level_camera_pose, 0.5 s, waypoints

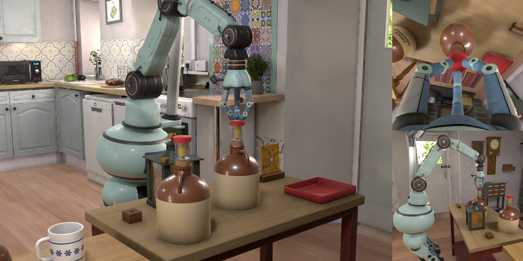R 131 201 1516, 0 100 0, 91 0 42, 20, tips 0 -18 147, 16 9 147, -16 9 147. Base. Camera 498, 0 16 99, 100 1 0
R533550629500600500591500542020t500500500i500500500m500500500 B500500500

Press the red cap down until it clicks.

R533552629500600500591500542019t500501500i499499500m501499500
